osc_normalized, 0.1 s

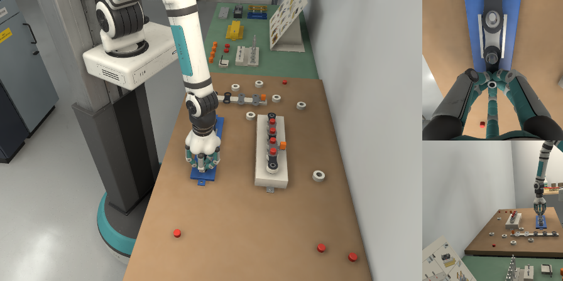R 432 -109 890, -1 0 -100, 87 -49 0, 11, tips 0 -14 146, 12 -5 146, 8 10 146, -8 12 146, -14 -5 146. Base. Camera 805 -649 1620, -39 61 -69, 85 53 0

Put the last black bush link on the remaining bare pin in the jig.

[0.001, 0.000, -0.010, 0.000, 0.000, 0.000, 1.00, 0.000, 0.000, 0.000, 0.000, 0.000, 0.000, 0.000, 0.000, 0.000, 0.000, 0.000, 0.000, 0.000, 0.000, 0.000, 0.000, 0.000, 0.000]
